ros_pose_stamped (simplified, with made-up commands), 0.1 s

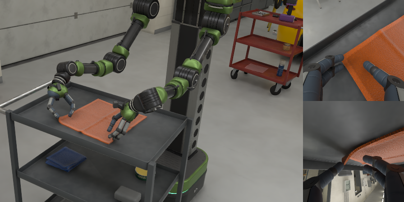R 821 -122 866, 34 69 -64, -89 45 0, 41, tips 0 -30 145, 12 28 146, -12 28 147. L 800 140 868, 47 -36 -81, -61 -80 0, 41, tips 0 30 145, 12 -29 146, -12 -28 146. Camera 1776 926 1637, -76 -47 -44, -56 82 8
right_pose: {position: {x: 0.8209, y: -0.1217, z: 0.8661}, orientation: {x: -0.475, y: 0.772, z: 0.223, w: 0.359}}
right_gripper: {position: 0.0409}
right_thumb: {thumb_x: 0.0000, thumb_y: -0.0297, thumb_z: 0.1452}
right_index: {index_x: 0.0115, index_y: 0.0281, index_z: 0.1463}
right_middle: {middle_x: -0.0115, middle_y: 0.0284, middle_z: 0.1467}
left_pose: {position: {x: 0.8000, y: 0.1399, z: 0.8677}, orientation: {x: 0.901, y: -0.304, z: 0.292, w: 0.100}}
left_gripper: {position: 0.0411}
left_thumb: {thumb_x: 0.0000, thumb_y: 0.0298, thumb_z: 0.1454}
left_index: {index_x: 0.0115, index_y: -0.0285, index_z: 0.1465}
left_middle: {middle_x: -0.0115, middle_y: -0.0282, middle_z: 0.1464}

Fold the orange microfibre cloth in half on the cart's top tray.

right_pose: {position: {x: 0.8213, y: -0.1215, z: 0.8665}, orientation: {x: -0.475, y: 0.773, z: 0.221, w: 0.359}}
right_thumb: {thumb_x: 0.0000, thumb_y: -0.0293, thumb_z: 0.1453}
right_index: {index_x: 0.0115, index_y: 0.0285, index_z: 0.1463}
right_middle: {middle_x: -0.0115, middle_y: 0.0279, middle_z: 0.1467}
left_pose: {position: {x: 0.8000, y: 0.1397, z: 0.8682}, orientation: {x: 0.901, y: -0.304, z: 0.292, w: 0.100}}
left_gripper: {position: 0.0406}
left_thumb: {thumb_x: 0.0000, thumb_y: 0.0298, thumb_z: 0.1453}
left_index: {index_x: 0.0115, index_y: -0.0289, index_z: 0.1463}
left_middle: {middle_x: -0.0115, middle_y: -0.0284, middle_z: 0.1461}
